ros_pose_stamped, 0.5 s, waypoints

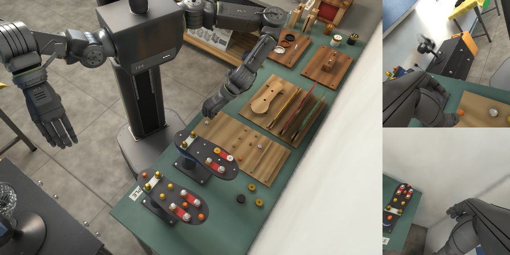R 434 -367 476, 0 0 -100, 100 0 0, 81, tips 13 -10 103, 18 89 104, 3 90 105, -11 90 102, -24 88 86. L 386 102 142, 0 -1 -100, 17 98 -1, 17, tips 12 -19 105, 13 -60 106, 6 -37 62, -8 -34 55, -18 -33 50. Base. Camera 891 -315 1015, -47 30 -83, 52 85 2
right_pose: {position: {x: 0.4335, y: -0.3673, z: 0.4764}, orientation: {x: -0.707, y: -0.707, z: 0.000, w: 0.001}}
right_gripper: {position: 0.0806}
right_thumb: {thumb_x: 0.0125, thumb_y: -0.0104, thumb_z: 0.1033}
right_index: {index_x: 0.0178, index_y: 0.0890, index_z: 0.1043}
right_middle: {middle_x: 0.0033, middle_y: 0.0896, middle_z: 0.1053}
right_ring: {ring_x: -0.0106, ring_y: 0.0899, ring_z: 0.1022}
right_little: {little_x: -0.0237, little_y: 0.0878, little_z: 0.0858}
left_pose: {position: {x: 0.3861, y: 0.1023, z: 0.1418}, orientation: {x: 0.087, y: 0.996, z: -0.003, w: 0.002}}
left_gripper: {position: 0.0174}
left_thumb: {thumb_x: 0.0124, thumb_y: -0.0186, thumb_z: 0.1048}
left_index: {index_x: 0.0130, index_y: -0.0604, index_z: 0.1056}
left_middle: {middle_x: 0.0056, middle_y: -0.0368, middle_z: 0.0619}
left_ring: {ring_x: -0.0080, ring_y: -0.0338, ring_z: 0.0551}
left_little: {little_x: -0.0177, little_y: -0.0326, little_z: 0.0500}
base: {forward: 0.0000, left: 0.0000, turn_left: 0.000}

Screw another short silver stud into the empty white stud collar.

right_pose: {position: {x: 0.4336, y: -0.3677, z: 0.4762}, orientation: {x: -0.707, y: -0.707, z: 0.000, w: 0.002}}
left_pose: {position: {x: 0.3462, y: 0.1216, z: 0.0550}, orientation: {x: 0.171, y: 0.985, z: -0.001, w: 0.000}}
left_thumb: {thumb_x: 0.0122, thumb_y: -0.0186, thumb_z: 0.1048}
left_index: {index_x: 0.0130, index_y: -0.0602, index_z: 0.1057}
left_middle: {middle_x: 0.0055, middle_y: -0.0369, middle_z: 0.0618}
left_ring: {ring_x: -0.0080, ring_y: -0.0338, ring_z: 0.0547}
left_little: {little_x: -0.0176, little_y: -0.0328, little_z: 0.0498}
base: {forward: 0.0001, left: 0.0000, turn_left: 0.000}
